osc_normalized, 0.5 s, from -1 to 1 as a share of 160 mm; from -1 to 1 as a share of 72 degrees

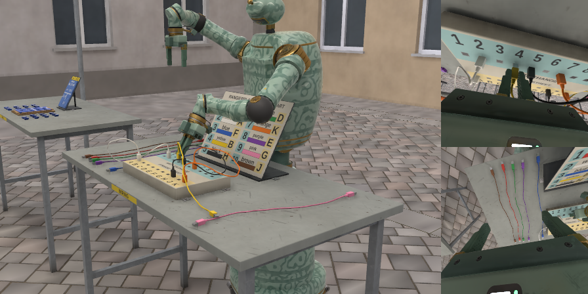R 417 -187 1234, 0 0 -100, -35 94 0, 110. L 489 201 929, 51 17 -84, -32 95 0, 14. Base. Camera 850 1951 1395, -28 -93 -24, -96 29 -1

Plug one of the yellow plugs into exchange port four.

[0.000, 0.000, 0.000, 0.000, 0.000, 0.000, -1.00, 0.005, 0.004, -0.054, 0.000, 0.000, 0.000, 1.00, 0.000, 0.000, 0.000]
